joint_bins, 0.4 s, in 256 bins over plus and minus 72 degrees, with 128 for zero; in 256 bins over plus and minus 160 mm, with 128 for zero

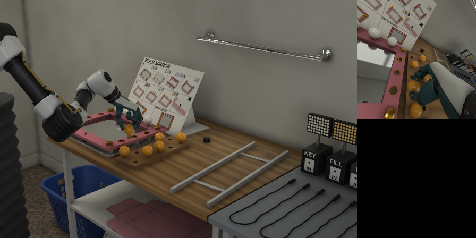R joints -10 41 114 7 -82 66, 378 -463 114, -1 -1 -100, 64 -77 0, 28, tips 15 24 124, 24 65 125, 6 68 125, -10 42 56, -22 42 51. Torso joints 398. Base. Camera -1273 -1165 779, 90 27 -34, 29 -96 -1

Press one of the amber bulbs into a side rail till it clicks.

147 95 126 123 130 71 33 128 128 128 128 128 128 128 128 128 128 128 128 128 128 128 128 128 128 128
